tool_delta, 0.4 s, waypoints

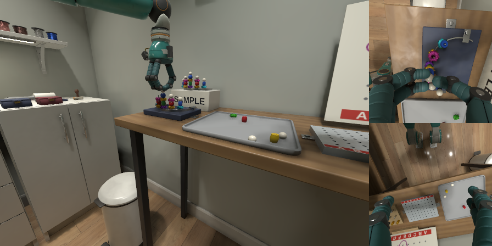R 170 -128 132, 0 100 0, -70 0 71, 126, tips 0 -75 146, 12 74 147, -12 74 147. L -72 27 483, 1 100 1, 56 -1 83, 3, tips 0 11 129, 12 -8 131, -12 -9 131. Base. Camera 917, 0 28 96, 100 0 0

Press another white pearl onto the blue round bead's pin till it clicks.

R500500500 L500500512500500500497t500496498i500503498m500504498
